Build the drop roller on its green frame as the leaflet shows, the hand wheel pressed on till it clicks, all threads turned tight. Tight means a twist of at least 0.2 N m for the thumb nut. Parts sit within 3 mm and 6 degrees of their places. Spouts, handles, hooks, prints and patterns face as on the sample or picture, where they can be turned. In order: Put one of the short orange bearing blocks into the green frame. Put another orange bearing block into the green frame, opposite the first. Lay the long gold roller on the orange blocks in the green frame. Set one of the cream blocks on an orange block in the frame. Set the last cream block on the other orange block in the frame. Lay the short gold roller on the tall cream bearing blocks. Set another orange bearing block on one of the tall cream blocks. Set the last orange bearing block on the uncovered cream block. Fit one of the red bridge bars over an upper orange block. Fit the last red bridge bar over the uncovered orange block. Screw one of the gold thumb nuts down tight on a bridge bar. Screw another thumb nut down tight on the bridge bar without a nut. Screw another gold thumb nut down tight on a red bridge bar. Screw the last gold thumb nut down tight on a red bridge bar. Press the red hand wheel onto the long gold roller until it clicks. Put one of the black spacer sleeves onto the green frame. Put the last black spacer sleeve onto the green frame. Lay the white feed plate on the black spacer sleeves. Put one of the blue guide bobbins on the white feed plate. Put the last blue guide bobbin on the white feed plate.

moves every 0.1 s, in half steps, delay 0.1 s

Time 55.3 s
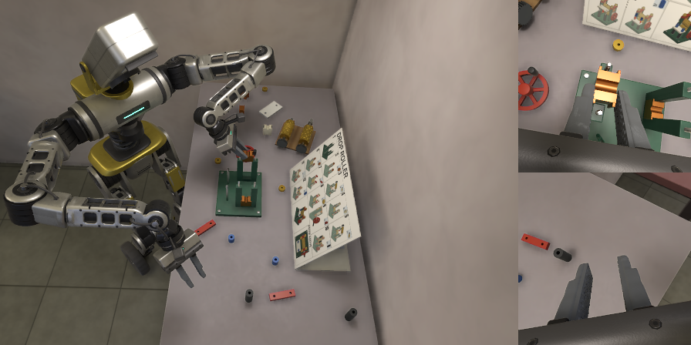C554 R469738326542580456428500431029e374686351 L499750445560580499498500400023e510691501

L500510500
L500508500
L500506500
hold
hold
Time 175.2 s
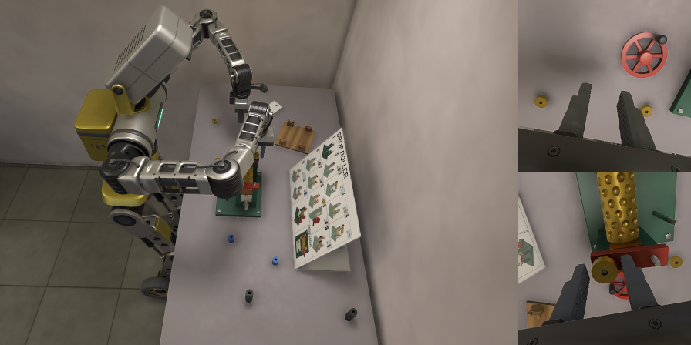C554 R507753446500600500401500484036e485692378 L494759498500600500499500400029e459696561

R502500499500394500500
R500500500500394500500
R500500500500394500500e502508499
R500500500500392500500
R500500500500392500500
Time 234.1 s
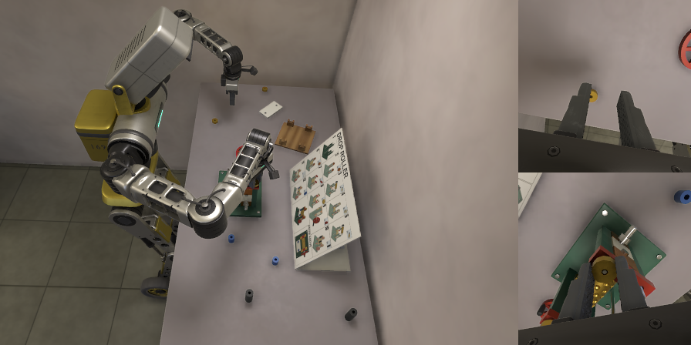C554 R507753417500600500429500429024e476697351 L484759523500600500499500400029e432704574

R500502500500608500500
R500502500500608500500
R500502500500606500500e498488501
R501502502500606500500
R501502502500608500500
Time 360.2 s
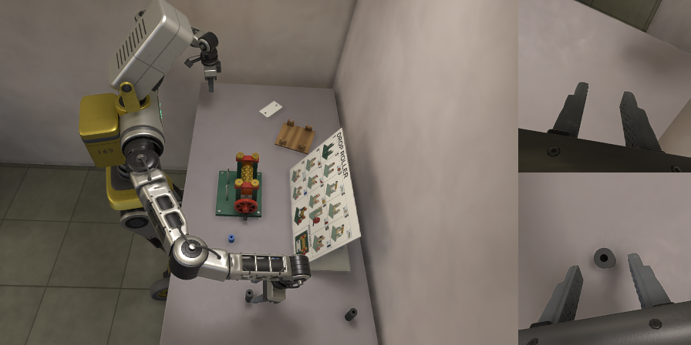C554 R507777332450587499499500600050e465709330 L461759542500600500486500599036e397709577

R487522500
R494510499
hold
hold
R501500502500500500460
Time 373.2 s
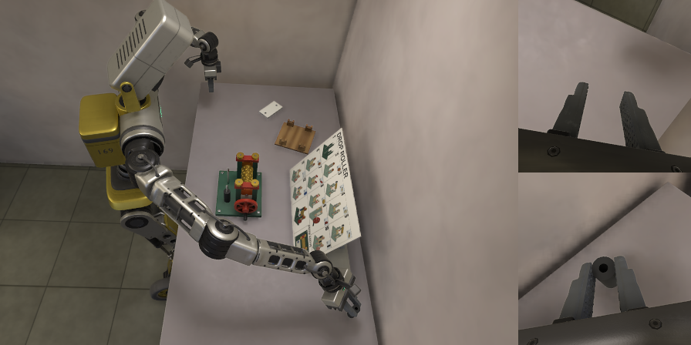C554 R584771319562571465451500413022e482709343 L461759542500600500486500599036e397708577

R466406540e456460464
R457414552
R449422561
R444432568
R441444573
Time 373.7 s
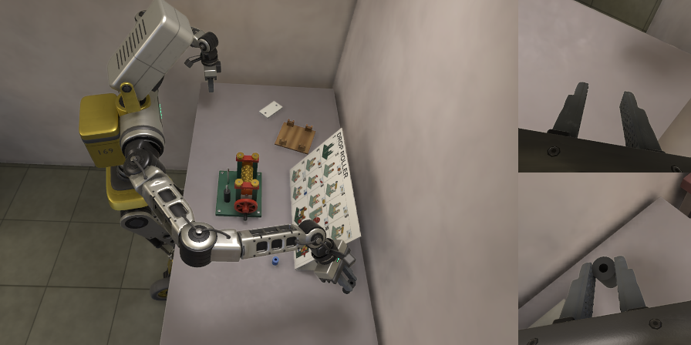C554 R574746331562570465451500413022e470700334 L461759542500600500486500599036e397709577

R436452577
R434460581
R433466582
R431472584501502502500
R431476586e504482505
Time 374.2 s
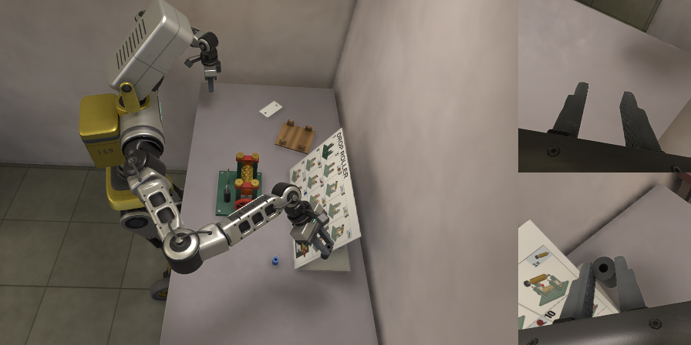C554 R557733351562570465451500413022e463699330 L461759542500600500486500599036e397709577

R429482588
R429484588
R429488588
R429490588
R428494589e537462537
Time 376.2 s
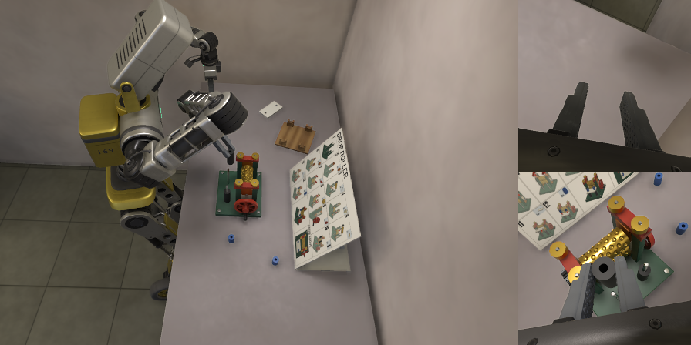C554 R485743439561570464449500414022e486663409 L461759542500600500486500599036e397709577

R495540504
R498526501
R500512500500500500500
R500504500
hold
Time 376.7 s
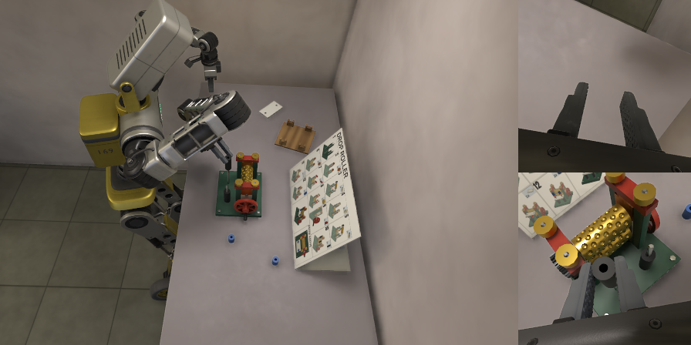C554 R484752441561571464449500414022e487669416 L461759542500600500486500599036e397709577

hold
hold
R500504500
R498508501
R498510501
R500510500e496500508
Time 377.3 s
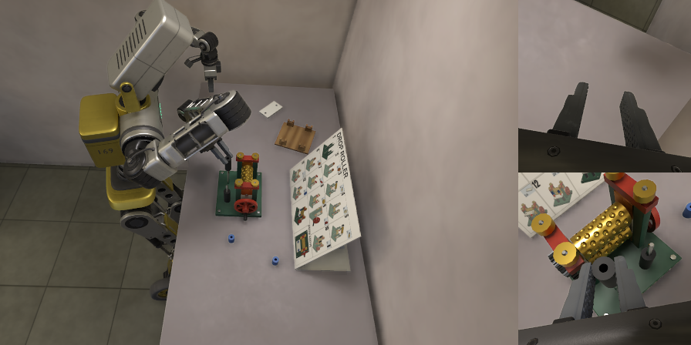C554 R484753441561571464449500414022e488670417 L461759542500600500486500599036e397709577

R500510500
R500510500
hold
hold
hold
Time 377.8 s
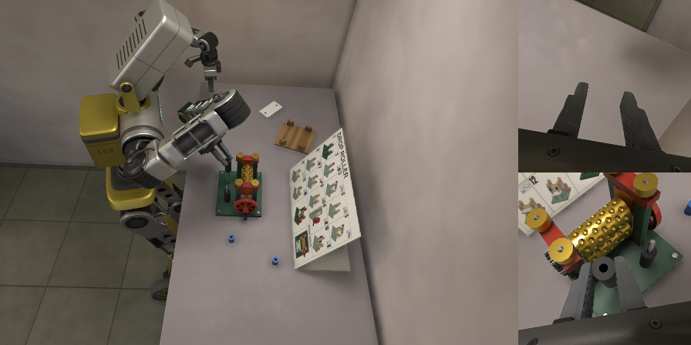C554 R484756441561571464449500414022e487671419 L461759542500600500486500599036e397709577

R500508500
R500520500
R500534500
R500544500
R500550500
R500550500
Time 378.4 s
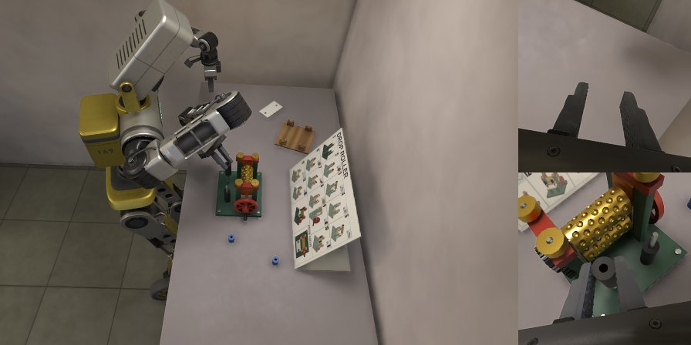C554 R484762441561571464449500414022e488675423 L461759542500600500486500599036e397709577

R500548500
R500542500
R500534500
R498524501e508530507
R498518501e513530497
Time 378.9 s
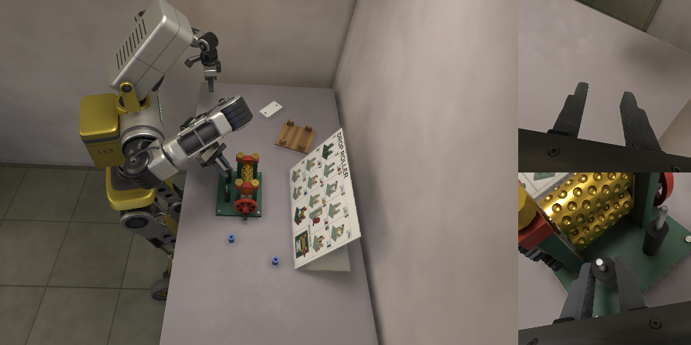C554 R484774441561571464449500414022e490684428 L461759542500600500486500599036e397709577

R500514500500500500510e512526493
R502508499500500500508
hold
hold
hold
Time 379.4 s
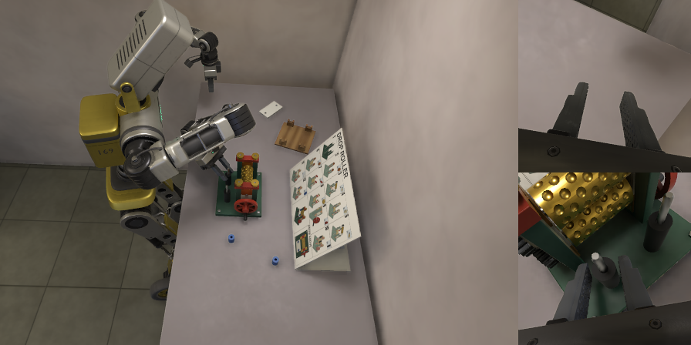C554 R484777441561571464449500414030e492689428 L461759542500600500486500599036e397709577

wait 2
R500488500 L507492499500498500515
R500470500 L518484501500496500531
R500446500 L545486505500492500500
R500424500 L572492509500486500515e567498500
R500404500 L593502510500480500500e583498495
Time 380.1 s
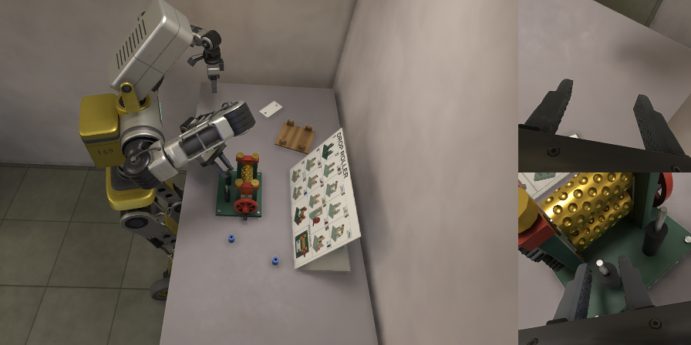C554 R484771441561571464449500414030e492684425 L465756543500600500483500598067e402709577

R502396496 L604512511502476499500e592502487
R513404484502500506500 L607518512502472499500
R529420466506500511500 L607522512502468499500
R549450443511500517500 L606526510500468500500
R562478427513500523500 L606528510502468499500
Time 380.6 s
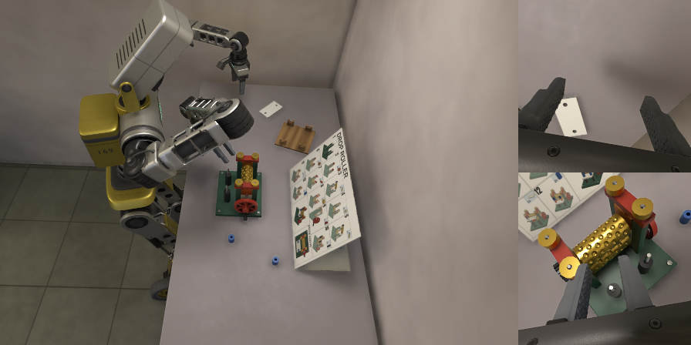C554 R487746437558574466449500414030e490668405 L492759546500600500460500592082e426710573

R567496421515500529500 L604534511502468499500
R567500421518500532500 L600542512502470499500
R567504421520502535500 L588552511500474497500
R566506419520500535500 L577558510500478497500
R564512420520500535500e450556402 L555560507502482499500
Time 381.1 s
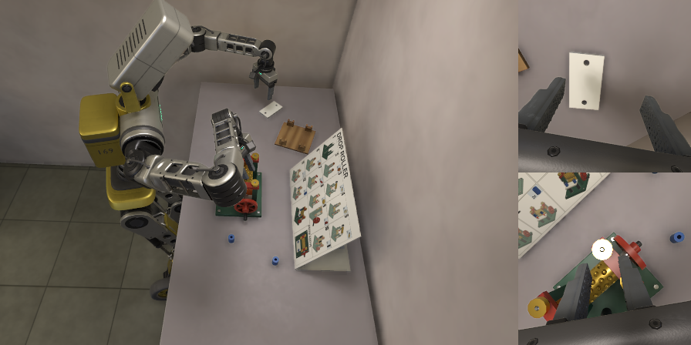C554 R504744417535591479449500414030e485678358 L519769548499600500436500577082e448714560

R564518423519500533500 L532556505502488499500
R559528430518498529500 L515542503502494499500
R552540437514498524500 L505526503500496500500
R538548454509500518500 L503512500
R523548471506500513500
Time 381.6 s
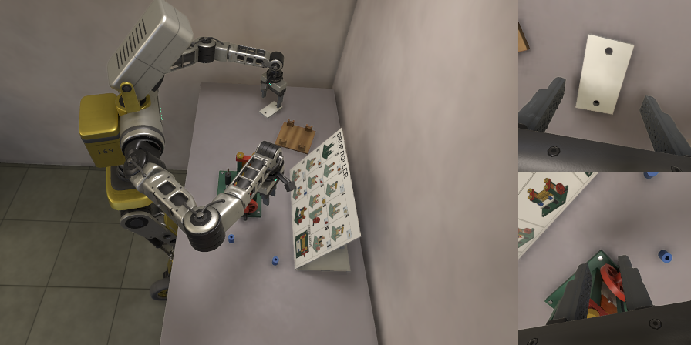C554 R520750397507600497449501414030e475691340 L527781549499600500429499570082e456719552

R510538487
R502526496503500503500
hold
hold
R501500502
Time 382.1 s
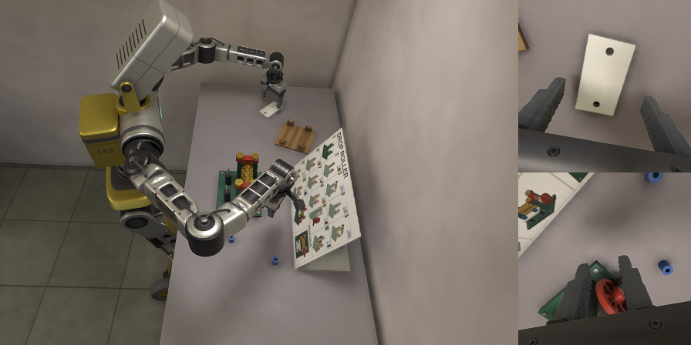C554 R523759393500600500449500414030e476695339 L527782549500600500429500570082e456719552

hold
R500500500 L500502500
L502512499
L503526497
L500540497
L502546499
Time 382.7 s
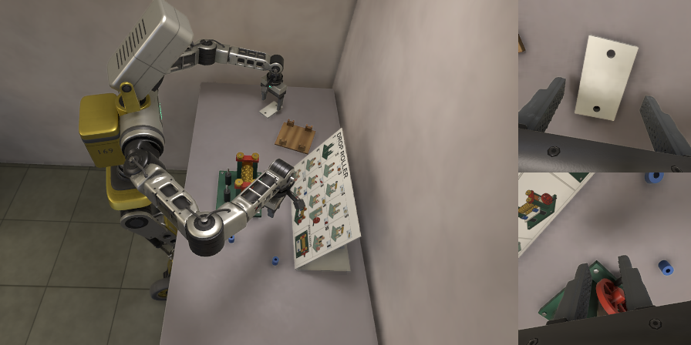C554 R523759393500600500449500414030e476695339 L528786549499600500428500570082e456721551

L500540500
L500526500
L500512500
hold
hold
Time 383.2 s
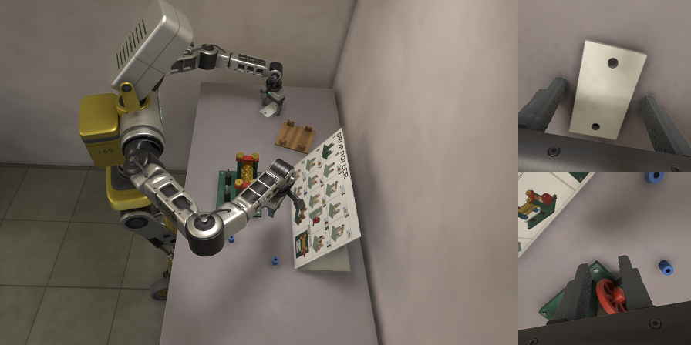C554 R523759393500600500449500414030e476695339 L528793549499600500429500570082e457725549

L500500500502500499460
L500500500502500499460
L500500500500500500460
L500500500500500500490
L500500500500500500490
L500500500500500500490
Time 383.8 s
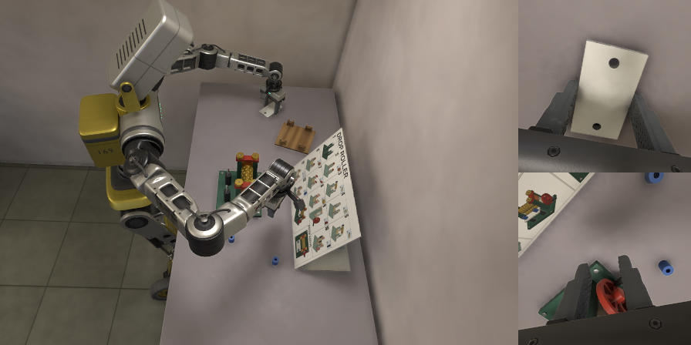C554 R523759393500600500449500414030e476695339 L528793549500600500429500570055e457725549

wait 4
L500488500
L500472500
L499446498499498498500
L495426497500496500500
L490406488500492500500
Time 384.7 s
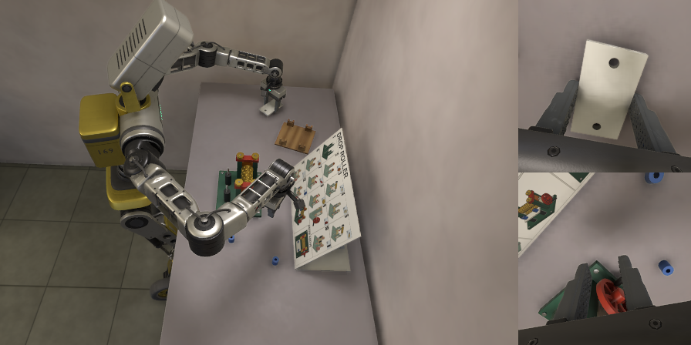C554 R523759393500600500449500414030e476695339 L528788548500600500428500570055e456722551

L482400478498490501500
L471402467498488501500
L461410454498488501500
L451426442500486500500
L443440433498484501500
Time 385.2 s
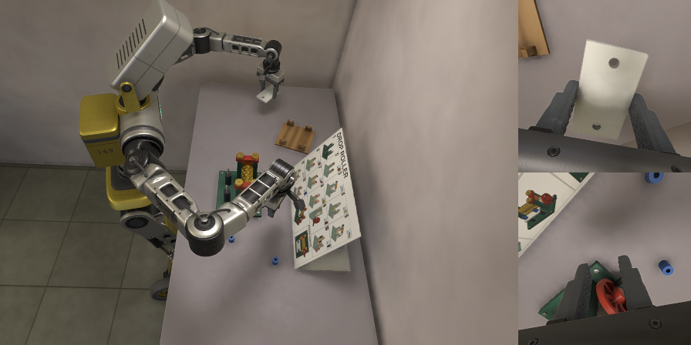C554 R523759393500600500449500414030e476695339 L521762541501600500422500563055e451711558

L437458425500484503500e481482518
L432470419500484503500e484486513
L431482414498484501500e491494508
L433488413498482501500e497498503
L436490410498482501500e508498494
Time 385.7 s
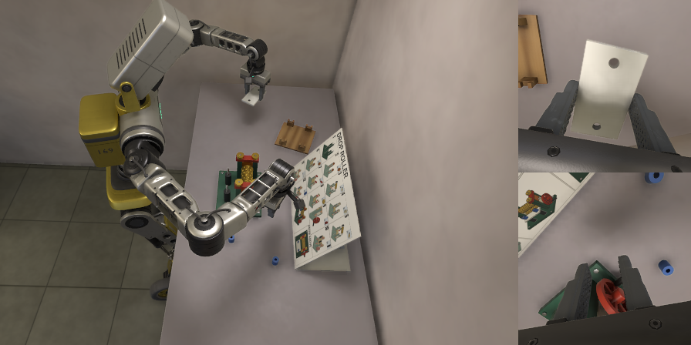C554 R523759393500600500449500414030e476695339 L505751521501600501414500551055e446707562

L440490407498482501500e519494485
L447490402498482501500
L451490401500482500500
L457488399500482500500
L463488396498482501500
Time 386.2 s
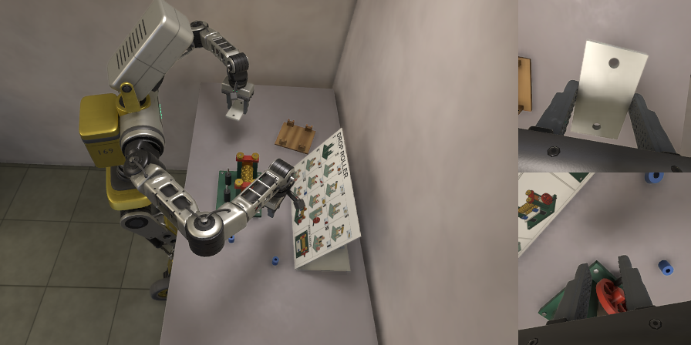C554 R523759393500600500449500414030e476695339 L489748497500600501406500535055e452706557

L469490394498482501500
L476490394500482500500
L480488393500484500500
L485490392498484501500
L490496392497484500500
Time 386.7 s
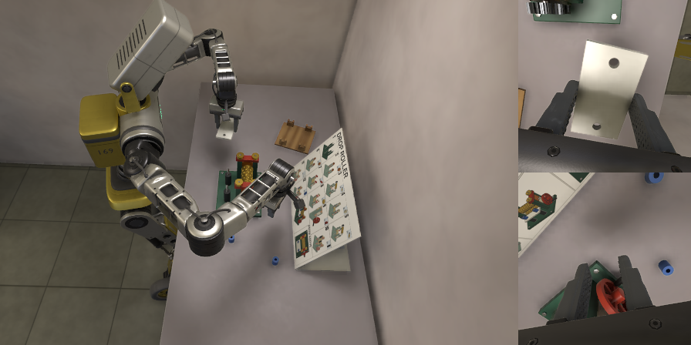C554 R523759393500600500449500414030e476695339 L481745468500600501402500520055e466702538

L495504391499484498500
L497518394499486498500
L502534401500488500500
L509552421500490500500
L515566445499492498500
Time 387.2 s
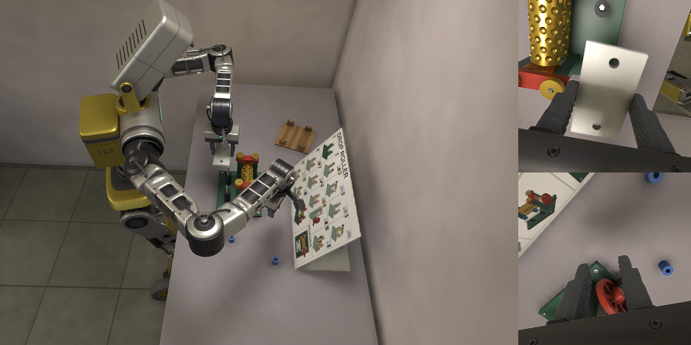C554 R523759393500600500449500414030e476695339 L479748440500600501400500506055e475701511

L516564469499494498500
L516554487
L513538497498498501500
L508524501
L504510502
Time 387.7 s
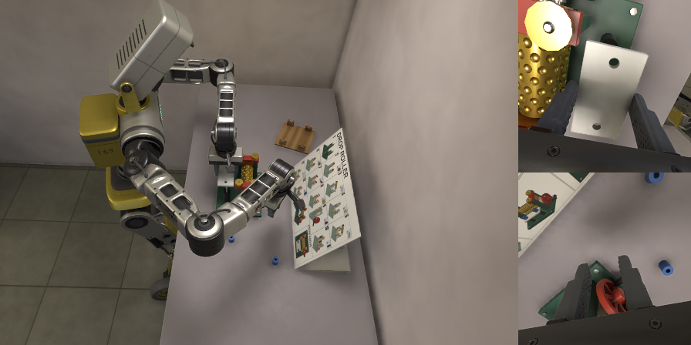C554 R523759393500600500449500414030e476695339 L482763431500600500400500501055e476708503

L501502502
hold
hold
L500502500
L502506499502500499500
L502510499
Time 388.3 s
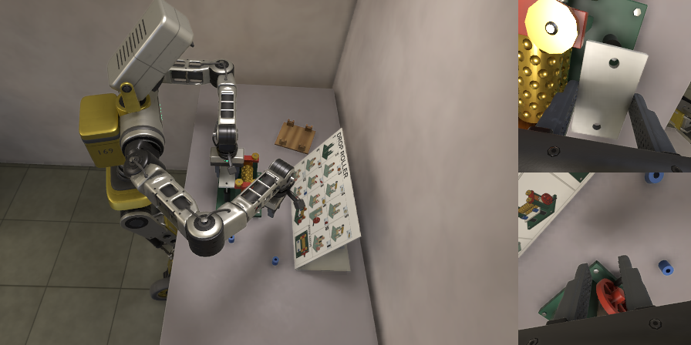C554 R523759393500600500449500414030e476695339 L483765431500600500400500501055e476709503

L500510500
L500510500
L498510501
L498510501
L501510502
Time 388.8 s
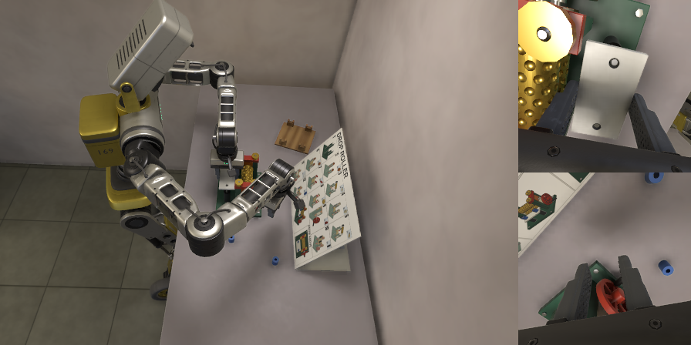C554 R523759393500600500449500414030e476695339 L483767431500600500400500501055e476710503

L501512502
L500512503
L498510501
L501508502
L501510502
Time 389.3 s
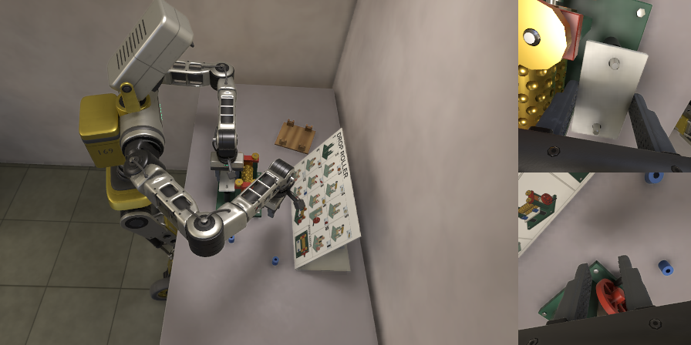C554 R523759393500600500449500414030e476695339 L483770431500600500400500501055e476711503

L501510502
L498512501
L498512501
L500510503
L501510502
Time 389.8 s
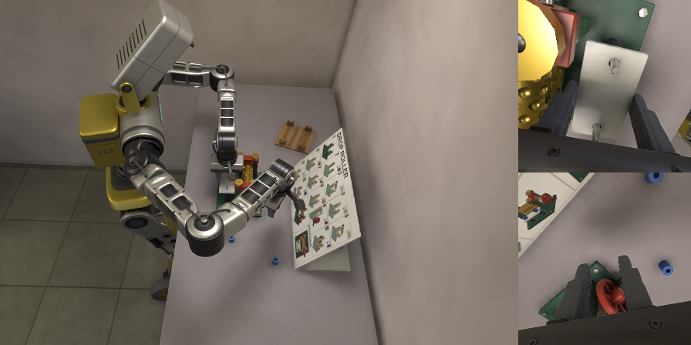C554 R523759393500600500449500414030e476695339 L483773431500600500400500501055e475713503

L501508502500498500510
L500504503500500500507
L498500501500500500500
hold
hold
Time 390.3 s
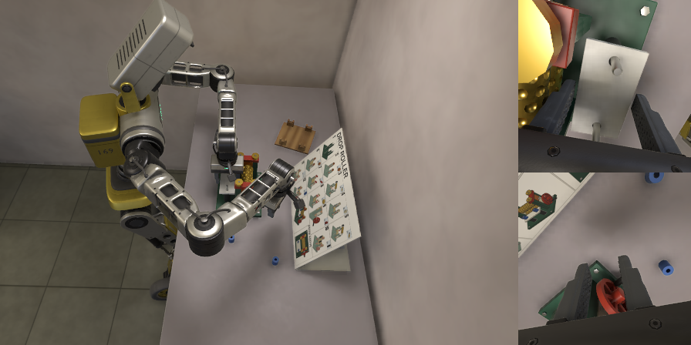C554 R523759393500600500449500414030e476695339 L483774431500600500400500501062e475714503

hold
R496490498500500500506 L502488499
R488484497500500500512e489490493 L502472499
R464488490 L500444500
R442498482500498500506 L498420501
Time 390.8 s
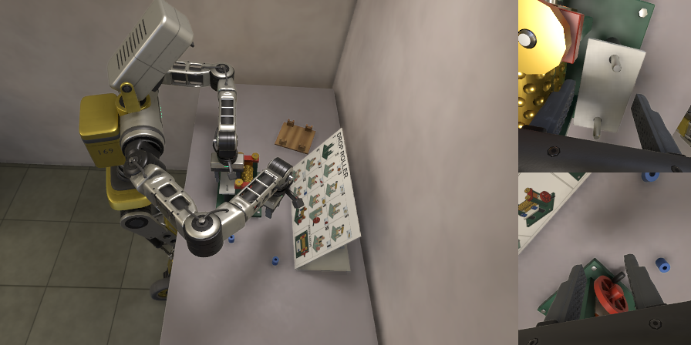C554 R521757393500600500449500414042e475694339 L483770431500600500400500501062e476712503

R423512475 L500400500
R411526472 L500394503
R409540473 L504402527
R415550474500498500500 L509420559
R430558480 L513442587
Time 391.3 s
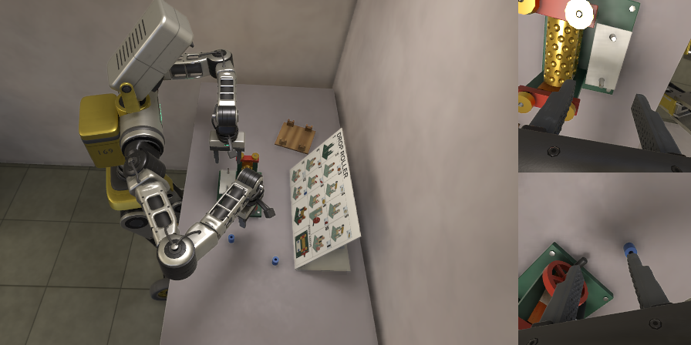C554 R499763386500600500450500413048e460703328 L484744435500600500400500501062e475699505

R445562485 L516462600
R463560489 L518474609e472474597
R481552492 L518482609e464472598
R492536496 L517488607
R499522498 L516496600
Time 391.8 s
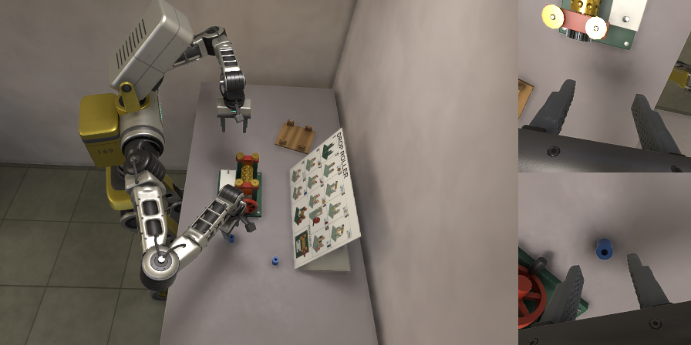C554 R488778383500600500451500413048e449710323 L488735463500600500400500501062e469693529

R501510502 L514504584
R500504500 L510512564500500500500
L506518536
L503518516
L502512506
